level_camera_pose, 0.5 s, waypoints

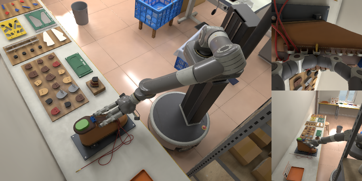R -93 987 489, -71 63 -31, -46 -75 -47, 0, tips 0 -11 158, 30 106 170, 0 8 161, -30 114 166. Base. Camera 1128, 4 82 57, 100 -5 0
R477747372429563469454425453000t500500500i500500500m500500500r500500500 B500500500

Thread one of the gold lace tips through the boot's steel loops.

R477747371432560458460422452000t500503498m500495497
